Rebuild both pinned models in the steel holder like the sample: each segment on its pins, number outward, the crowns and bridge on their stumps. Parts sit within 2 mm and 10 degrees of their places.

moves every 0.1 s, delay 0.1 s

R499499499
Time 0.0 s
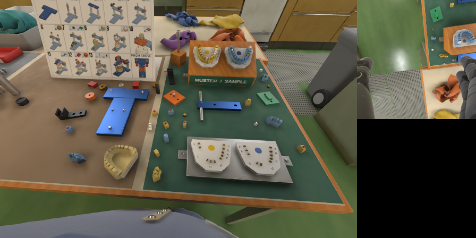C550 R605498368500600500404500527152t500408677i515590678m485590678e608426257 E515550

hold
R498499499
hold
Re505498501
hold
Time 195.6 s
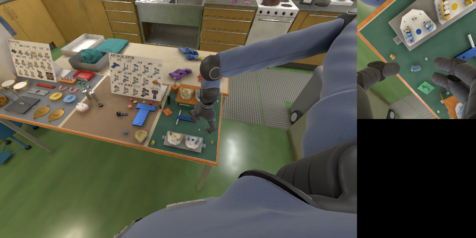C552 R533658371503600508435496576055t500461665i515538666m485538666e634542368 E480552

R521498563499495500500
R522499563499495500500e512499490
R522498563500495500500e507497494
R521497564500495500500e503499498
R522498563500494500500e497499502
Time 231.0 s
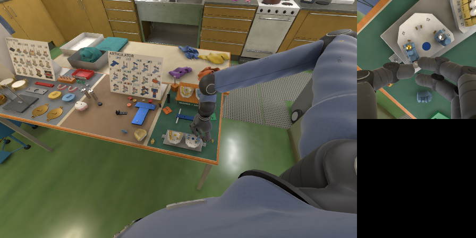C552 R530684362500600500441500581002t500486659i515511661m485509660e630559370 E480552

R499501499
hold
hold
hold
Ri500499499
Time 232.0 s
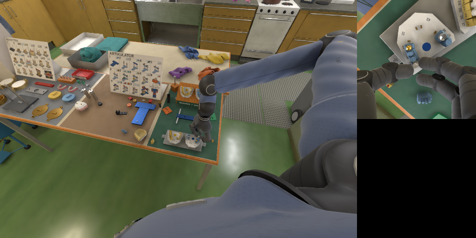C552 R530684362500600500441500581008t500483659i515514661m485512660e630559370 E480552

Rt500499500
hold
R500495499
R500488499
R500486499501496500500t500496500i500503499m500504500
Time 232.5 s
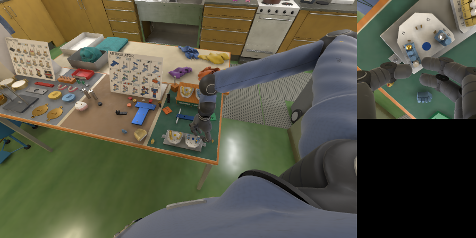C552 R530682362499600500441500581013t500482658i515517661m485516660e630558369 E480552

R501490499501488500500
R503492499500479500500t500497500
R505492500500469499500e507493496
R506492501500463499500
R505491502500460500500
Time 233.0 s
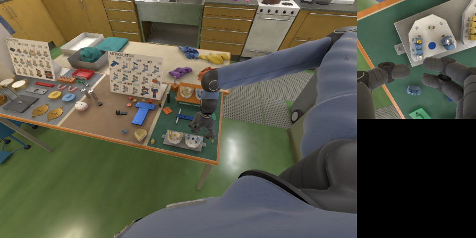C552 R532678363500600500412500547020t500478658i515520660m485520660e632556368 E480552

R506492502500459500500e511494492
R507493502501459500500e510493493
R507494502501459500500e510494493
R508495502500459500500
R507493504500459500500
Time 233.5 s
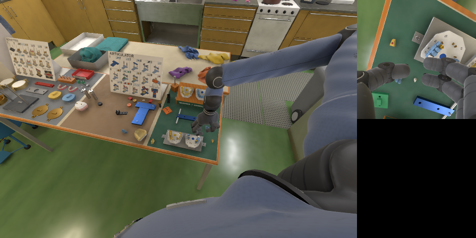C552 R536675365500600500404499471020t500478658i515520660m485520660e637552365 E480552

R507497503501459500500
R507498504501459500500e508496494
R507498504501459500500e507494495
R506497505501459500500
R506498505501458500500
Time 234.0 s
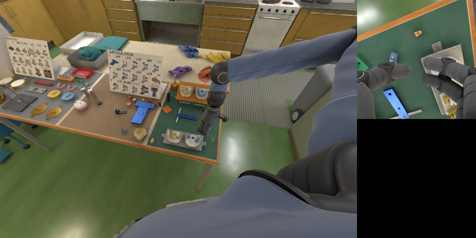C552 R540672368499600500453500412020t500478658i515520660m485520660e641549362 E480552

R506500505500458499500
R506499505500459499500e505497496
R506498506501459500500e507496495
R505498506501459500500
R505499505501459500500
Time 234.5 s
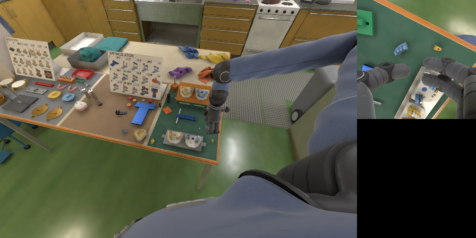C552 R544674371500600500529500404020t500478658i515520660m485520660e643549360 E480552

R504499505501459500500e505499496
R504499506501459500500e504498497
R503499506501459500500e504498497
R503499505500459500500
R502499504500459500500
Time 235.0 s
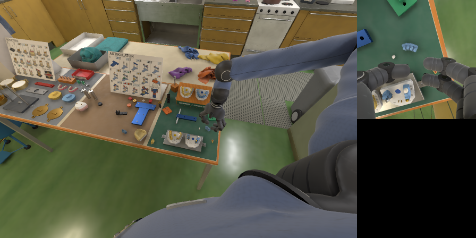C552 R546675375500600500588500453020t500478658i515520660m485520660e644549359 E480552

R502501504501459500500
R503502505501458500500e503499497
R503503504501458500500
R502503503500459500500
R502504503500460500500
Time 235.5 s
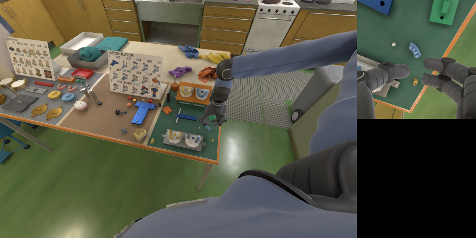C552 R548675378500600500596500529020t500478658i515520660m485520660e644547359 E480552

R502506502501462500500e501499499
R502505501501467500500
R501502501500476500500
R500501500500486500500
hold
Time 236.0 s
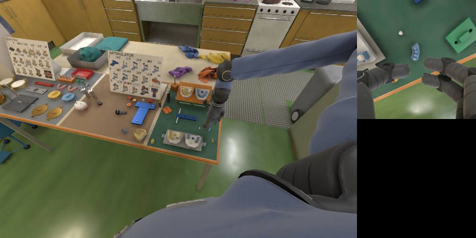C552 R549678379500600500568500574020t500478658i515520660m485520660e644547359 E480552

R500499499500499500500
hold
hold
R496505500
R493513503
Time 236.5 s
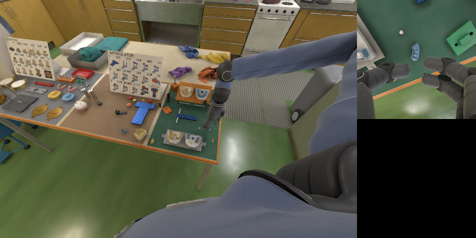C552 R548679379500600500567500574020t500478658i515520660m485520660e643548359 E480552

R492518504
R493518503
R496514501
R498509499e499503501
R499504499
